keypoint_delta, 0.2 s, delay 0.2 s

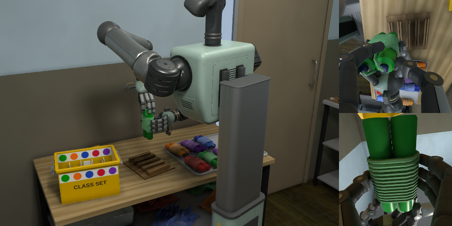R -107 673 1681, -80 0 -60, 60 -1 -80, 68, tips 0 -45 145, 23 41 147, 0 41 147, -23 41 146. L -132 604 1708, 4 100 -7, -46 8 89, 59, tips 0 8 143, 23 -26 147, 0 -69 145, -23 -66 146. Base. Camera 963, 0 35 94, 100 1 0

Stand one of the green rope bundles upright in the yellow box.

R500500499503500497498500504t500499500m500500500r500500500 L500501502507498482492500513t500491497i500500500m500506502r500506502 B500500500
